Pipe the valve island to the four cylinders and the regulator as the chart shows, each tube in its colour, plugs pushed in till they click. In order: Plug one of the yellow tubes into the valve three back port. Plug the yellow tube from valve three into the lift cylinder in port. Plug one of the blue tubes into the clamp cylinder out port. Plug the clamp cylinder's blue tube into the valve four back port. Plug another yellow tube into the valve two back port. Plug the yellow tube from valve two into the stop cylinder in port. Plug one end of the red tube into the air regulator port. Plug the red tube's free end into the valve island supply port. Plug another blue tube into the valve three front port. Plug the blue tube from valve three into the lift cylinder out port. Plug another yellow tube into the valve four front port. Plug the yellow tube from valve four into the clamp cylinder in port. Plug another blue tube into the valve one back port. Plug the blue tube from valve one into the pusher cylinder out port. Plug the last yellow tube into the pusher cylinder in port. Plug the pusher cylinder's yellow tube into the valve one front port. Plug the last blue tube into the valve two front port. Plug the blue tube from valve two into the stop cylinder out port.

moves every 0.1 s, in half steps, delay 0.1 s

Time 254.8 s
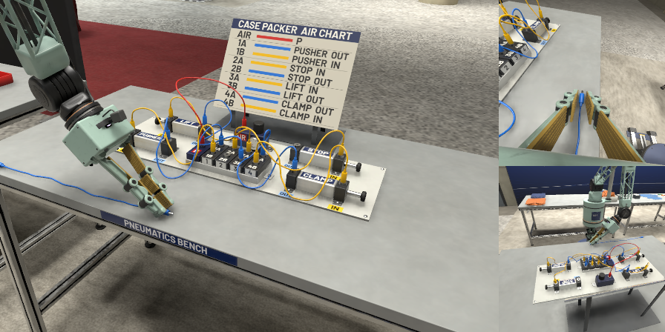C530 R453635444565571474463500407021e382465429

R501500499500500500479
hold
hold
hold
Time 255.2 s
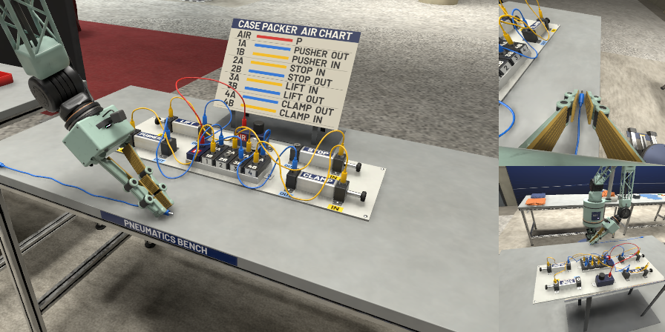C530 R454636444565571474463500407013e382465429

hold
hold
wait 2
R502484504
R507464507
